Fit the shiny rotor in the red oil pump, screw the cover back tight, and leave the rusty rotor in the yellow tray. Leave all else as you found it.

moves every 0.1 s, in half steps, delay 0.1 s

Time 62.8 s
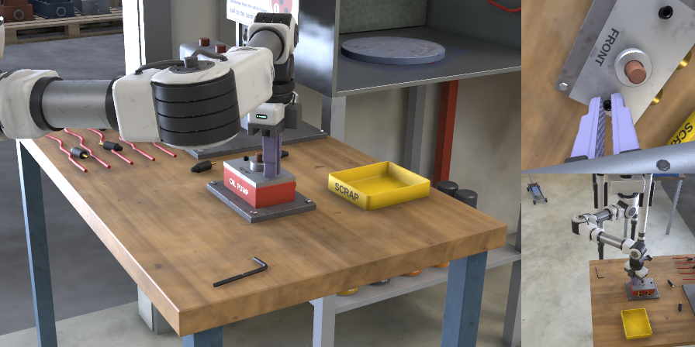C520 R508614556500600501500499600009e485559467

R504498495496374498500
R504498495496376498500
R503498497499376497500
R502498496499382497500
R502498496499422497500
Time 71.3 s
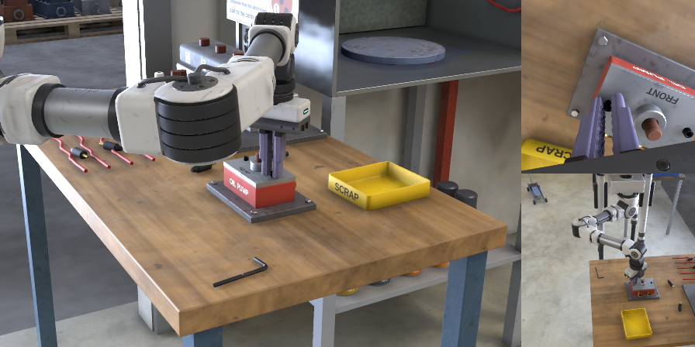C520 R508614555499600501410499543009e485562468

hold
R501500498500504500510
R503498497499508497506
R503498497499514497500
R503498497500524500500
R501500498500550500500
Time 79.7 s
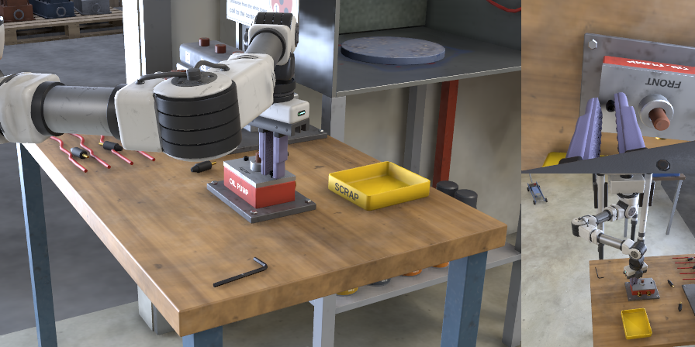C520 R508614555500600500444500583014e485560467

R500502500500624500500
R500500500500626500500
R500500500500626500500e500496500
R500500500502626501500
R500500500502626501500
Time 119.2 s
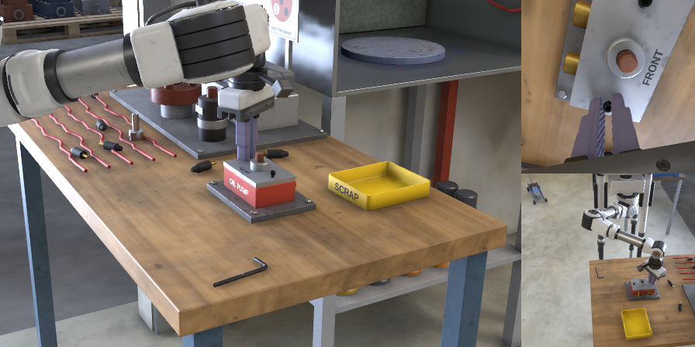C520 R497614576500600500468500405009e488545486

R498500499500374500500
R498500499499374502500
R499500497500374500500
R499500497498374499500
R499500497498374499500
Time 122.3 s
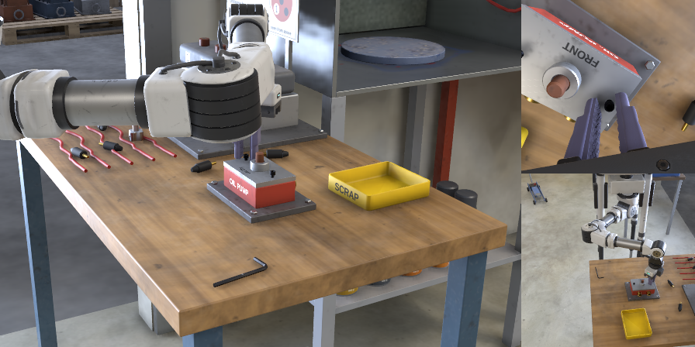C520 R497614576500600500405500531015e491562485

R500500500500576500500
R500500500500600500500
R500500500502616501500
R500502500502624501500
R500502500501626503500
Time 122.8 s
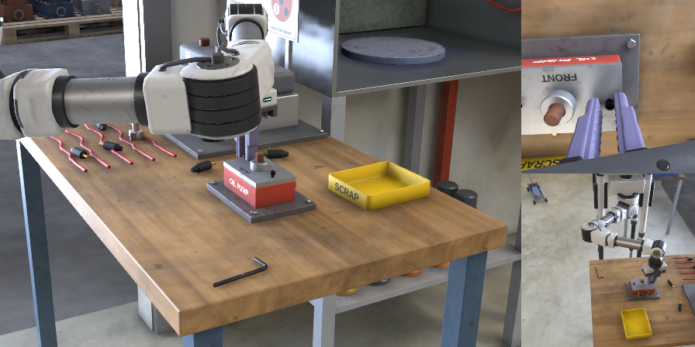C520 R497614576500600500456500590015e491560485

R500500500499626502500e500494500
R500500500500626500500
R499500502500626500500
R500500500502626501500
R500500500502626501500
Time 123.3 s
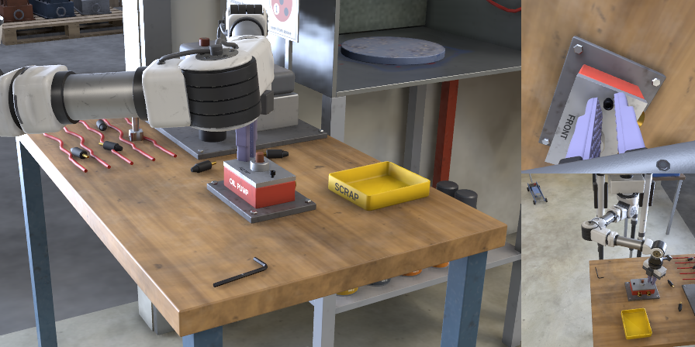C520 R497614576500600500561500579015e490557485

R498500499500626500500
R498500499500626500500
R500500500500626500500
R502500501502626501500
R500500500502626501500e498490499
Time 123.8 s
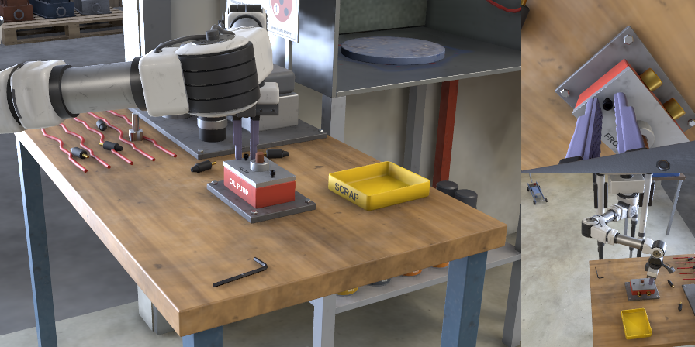C520 R497614576500600500598500481015e490552485

R500500500500626500500
R500500500500626500500
R500500500500626500500
R500500500502626501500
R500500500502626501500
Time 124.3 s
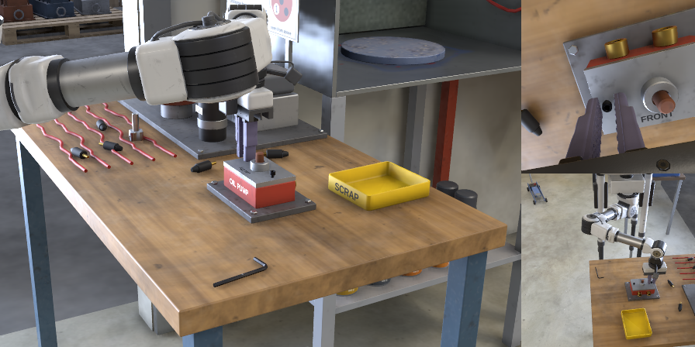C520 R497614576500600500515500401015e489548486

R500500500500626500500
R500500500500626500500
R499500502502626501500
R500500500502626501500e494480504
R498500499499618502500
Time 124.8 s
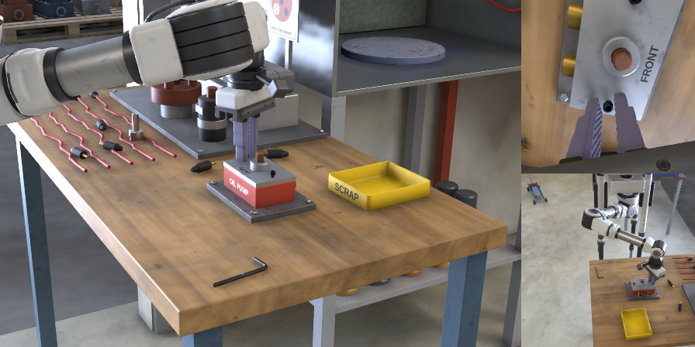C520 R497614576500600500425500434015e487541486

R500500500499576502500
R500500500500530500500
hold
hold
R500500500500498500485
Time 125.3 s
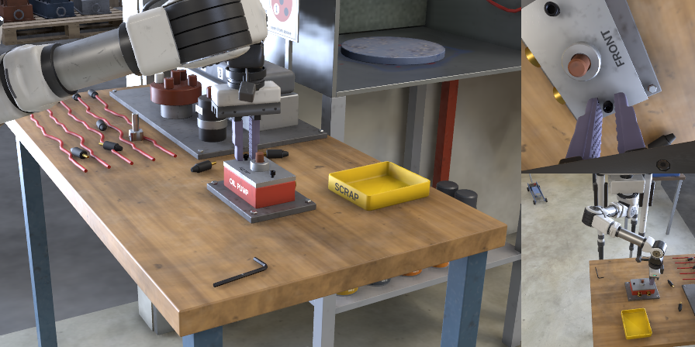C520 R497614576500600500404500473015e487539487

R500500500500494500500
R500500500500488500500
R500500500500476500500
R500500500500452500500
R500500500500424500500
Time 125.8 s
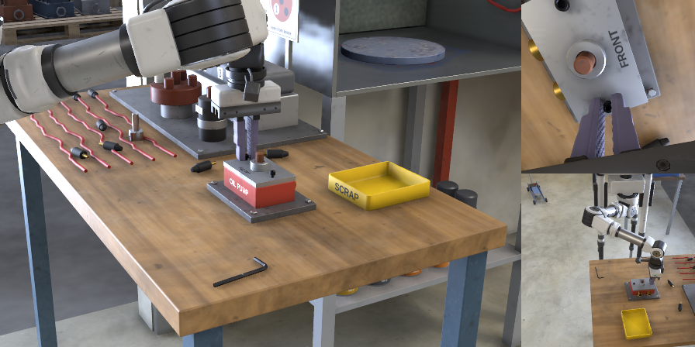C520 R497614576500600500414500449009e487540487

R500500500500400500500
R500500500500384500500
R500500500500378500500
R500500500500376500500
R500500500498376499500
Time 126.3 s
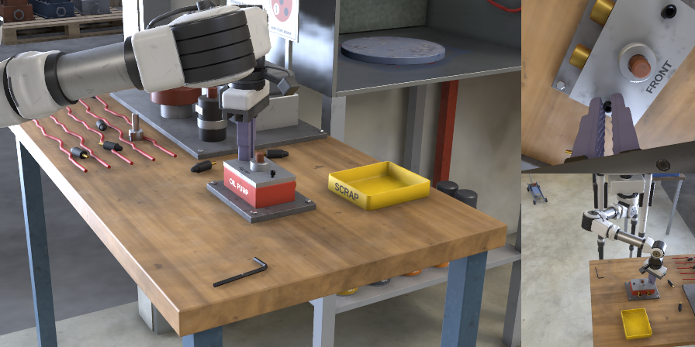C520 R497614576500600500488500401009e488546486

R499500497499374497500
R499500497501374498500e505530493
R499500497500376500500
R499500497497376501500
R499500497498376499500
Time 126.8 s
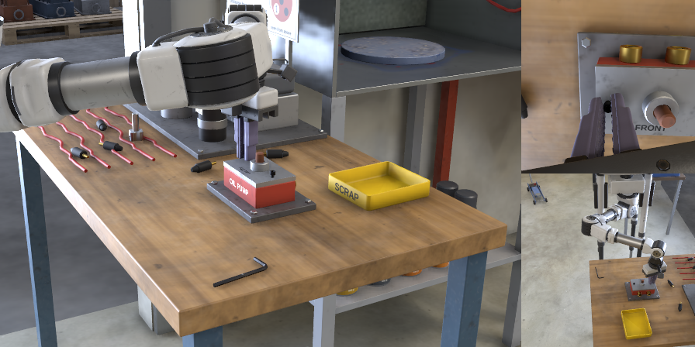C520 R497614576500600500589500454009e490552485

R502500496498376499500
R502500496498376499500
R502500496498374499500
R502500496498374499500
R502500496498376499500
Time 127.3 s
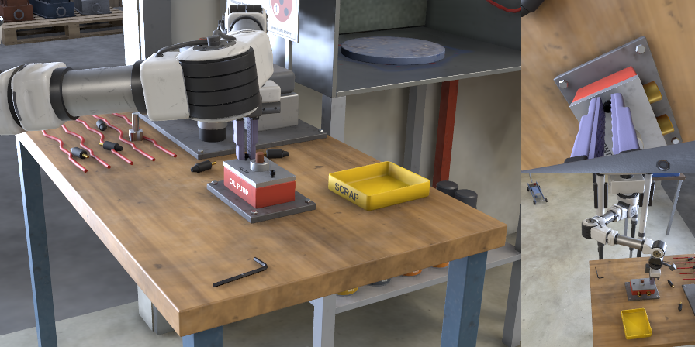C520 R496614576500600500581500559009e490556485

R502500496498376499500
R502500496498376499500
R503500497498376499500
R503500497498376499500
R503500497499376497500
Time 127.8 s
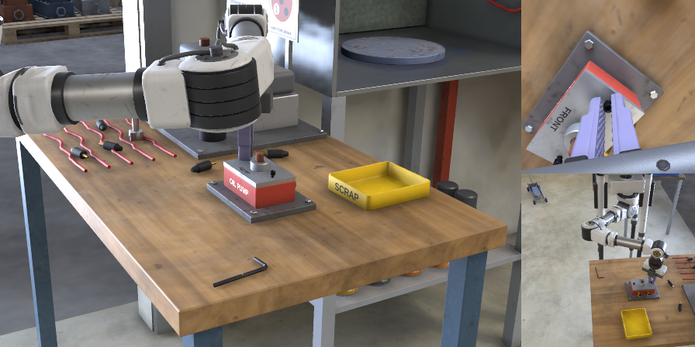C520 R496614576499600500496500600009e491559485

R503500499501376498500e501514498
R503500499500384500500
R503500499498424499500
hold
R503500499501494498500
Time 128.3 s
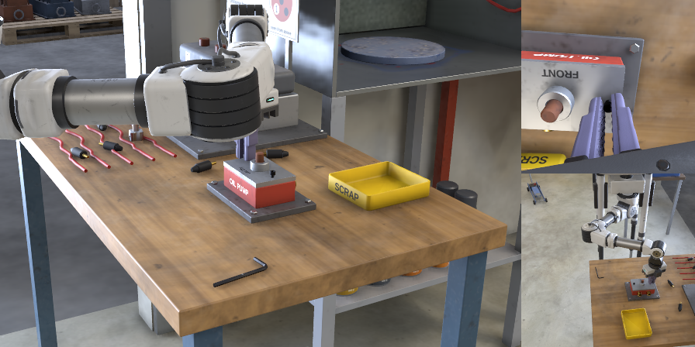C520 R496614576500600500427500568009e491561486

R503500499500500500500
hold
hold
R503500499501504498510
R503500499501506498506
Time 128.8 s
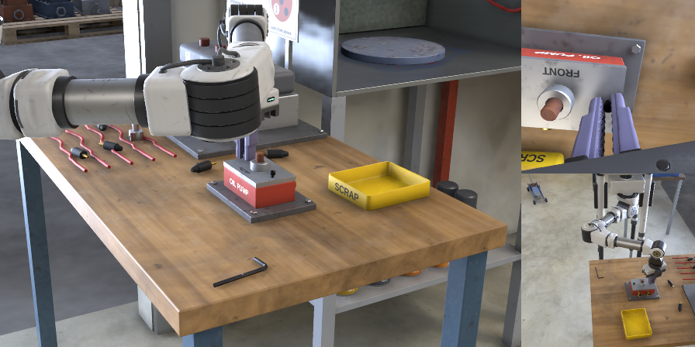C520 R496614576500600500427500568011e491561485

R503500499500514500500
R500502500500526500500
R500502500500550500500
R500500500500574500500
R500500500500592500500
